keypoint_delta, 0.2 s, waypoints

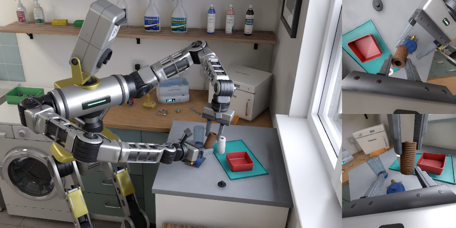R 123 771 1183, 67 30 68, 72 -2 -70, 83. L 168 714 1182, -13 99 4, -90 -13 41, 36. Base. Camera 851, 0 46 89, 100 0 0

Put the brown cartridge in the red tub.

R488524511486518495485522508 L555499488543509484519494498 B500500500
